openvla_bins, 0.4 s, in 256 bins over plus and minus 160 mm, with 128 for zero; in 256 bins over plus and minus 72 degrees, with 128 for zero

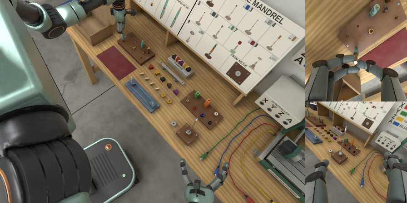R 178 223 716, 32 -61 72, 92 2 -40, 126, tips 0 -75 146, 12 74 147, -12 74 147. L -166 -380 1090, -7 41 91, -1 91 -41, 0, tips 0 8 131, 12 -10 132, -12 1 128. Base. Camera 927, 4 -44 -90

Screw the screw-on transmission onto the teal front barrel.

128 128 128 128 128 128 255 128 128 128 128 128 128 128 128 128 129 126 131 124 154 185 0 128 128 128 128 128 128 128 128 128 128 128 128
